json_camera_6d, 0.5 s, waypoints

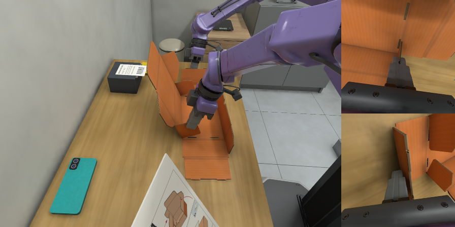R 90 -153 951, -17 95 25, 0 26 -97, 0. L 65 32 687, -29 70 66, 0 69 -73, 2. Base. Camera 566, 0 -73 -69
{"right": {"position": [0.090, -0.153, 0.951], "rotation": [0.985, 0.169, 0.044, -0.001, 0.258, -0.966], "gripper": 0.000}, "left": {"position": [0.065, 0.032, 0.687], "rotation": [0.956, 0.211, 0.202, 0.002, 0.687, -0.727], "gripper": 0.002}, "base": [0.000, 0.000, 0.000]}

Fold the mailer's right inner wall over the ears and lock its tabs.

{"right": {"position": [0.090, -0.151, 0.943], "rotation": [0.985, 0.168, 0.045, -0.001, 0.264, -0.964], "gripper": 0.000}, "left": {"position": [0.065, 0.034, 0.689], "rotation": [0.960, 0.206, 0.192, -0.002, 0.686, -0.728], "gripper": 0.000}, "base": [0.000, 0.000, 0.000]}
